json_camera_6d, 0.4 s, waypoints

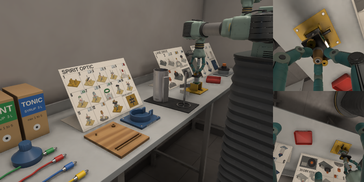R 737 -379 1396, 0 95 31, -79 20 -58, 142, tips 0 -82 147, 71 41 147, -71 41 147. L 420 -144 1396, 0 95 32, -76 -21 62, 26, tips 0 21 146, 18 -11 146, -18 -11 146. Base. Camera 458, -1 -95 -32
{"right": {"position": [0.737, -0.379, 1.396], "rotation": [0.612, 0.246, -0.752, -0.791, 0.195, -0.580], "gripper": 0.142, "thumb": [0.000, -0.082, 0.147], "index": [0.071, 0.041, 0.147], "middle": [-0.071, 0.041, 0.147]}, "left": {"position": [0.420, -0.144, 1.396], "rotation": [-0.654, 0.243, -0.717, -0.757, -0.208, 0.620], "gripper": 0.026, "thumb": [0.000, 0.021, 0.146], "index": [0.018, -0.011, 0.146], "middle": [-0.018, -0.011, 0.146]}, "base": [0.000, 0.000, 0.000]}

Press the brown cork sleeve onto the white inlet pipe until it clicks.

{"right": {"position": [0.737, -0.379, 1.396], "rotation": [0.612, 0.246, -0.752, -0.791, 0.196, -0.580], "gripper": 0.142, "thumb": [0.000, -0.082, 0.147], "index": [0.071, 0.041, 0.147], "middle": [-0.071, 0.041, 0.147]}, "left": {"position": [0.420, -0.155, 1.392], "rotation": [-0.654, 0.243, -0.717, -0.757, -0.207, 0.620], "gripper": 0.031, "thumb": [0.000, 0.023, 0.146], "index": [0.020, -0.012, 0.146], "middle": [-0.020, -0.012, 0.146]}, "base": [0.000, 0.000, 0.000]}
